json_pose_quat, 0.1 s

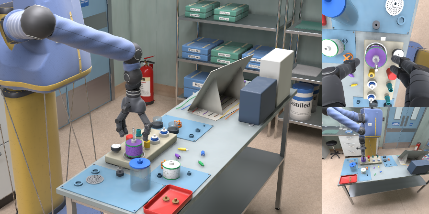R 669 -214 108, 0 0 -100, -100 0 0, 85, tips 0 -54 177, 15 53 178, -15 53 178. Base. Camera 1767 -1875 1052, -46 80 -38, 87 50 0
{"arm": {"position": [0.669, -0.214, 0.108], "rotation": [0.001, 0.708, -0.706, 0.000], "gripper": 0.085, "thumb": [0.000, -0.054, 0.177], "index": [0.015, 0.053, 0.178], "middle": [-0.015, 0.053, 0.178]}, "base": [0.000, 0.000, 0.000]}

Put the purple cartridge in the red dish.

{"arm": {"position": [0.668, -0.215, 0.104], "rotation": [-0.001, 0.708, -0.707, 0.001]}}
